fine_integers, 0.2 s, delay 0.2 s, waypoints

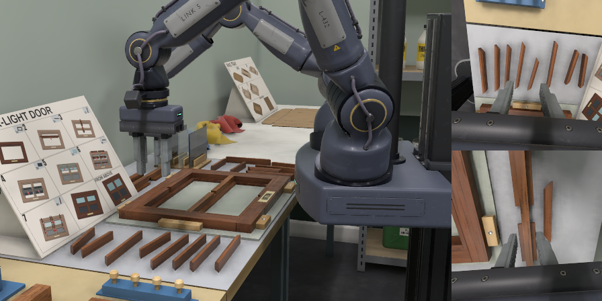R 591 -256 61, 0 0 -100, 98 -19 0, 29. L 452 291 181, -1 0 -100, 98 -21 -1, 40. Base. Camera 200 1331 460, 11 -97 -22, -99 -11 -1
59140,-25602,6075,24245,19945,-74,2910,45195,29148,18131,-24385,-19718,59,4016,0,0,0

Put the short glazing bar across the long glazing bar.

59131,-25556,5203,24160,19987,-24,2910,45230,29146,18134,-24382,-19716,67,4016,-61,2,2
